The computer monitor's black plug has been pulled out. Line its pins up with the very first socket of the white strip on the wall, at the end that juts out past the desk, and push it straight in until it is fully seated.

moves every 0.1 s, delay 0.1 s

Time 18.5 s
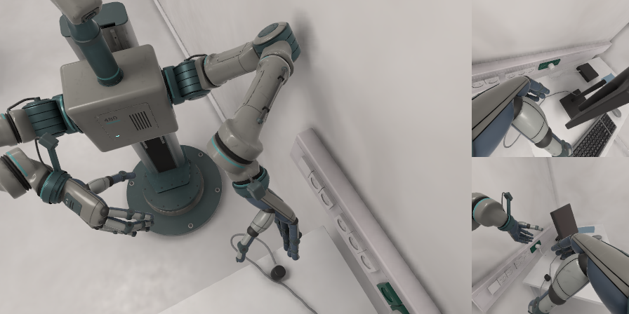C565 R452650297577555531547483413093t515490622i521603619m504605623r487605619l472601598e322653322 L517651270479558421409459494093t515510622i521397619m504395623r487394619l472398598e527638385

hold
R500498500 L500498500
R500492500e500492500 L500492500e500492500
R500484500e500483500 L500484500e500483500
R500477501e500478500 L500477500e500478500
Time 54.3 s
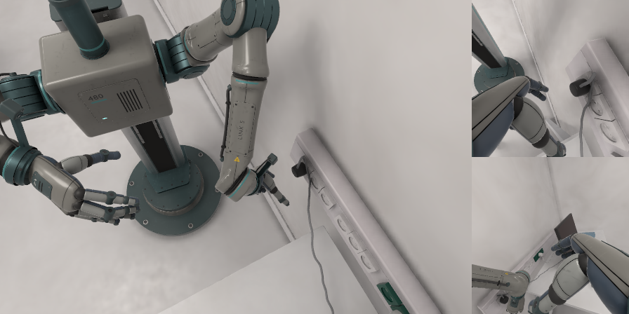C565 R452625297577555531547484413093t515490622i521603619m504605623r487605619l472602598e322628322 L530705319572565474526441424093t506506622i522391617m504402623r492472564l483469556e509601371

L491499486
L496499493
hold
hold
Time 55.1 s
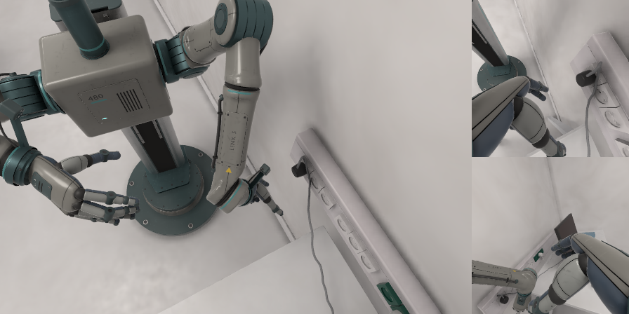C565 R452625297577555531547483413093t515490622i521603619m504605623r487605619l472602598e322628322 L526705314571565474526441424093t506506622i522391617m504402623r492472564l483469556e506602366

hold
hold
hold
hold
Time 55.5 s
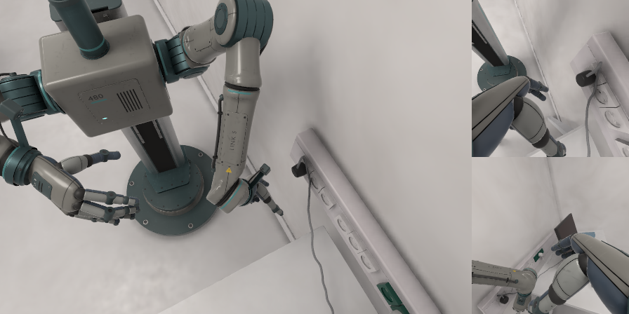C565 R452625297577555531547483413093t515490622i521603619m504605623r487605619l472602598e322628322 L526705314571565474526441424093t506506622i522391617m504402623r492472564l483469556e506602366

done
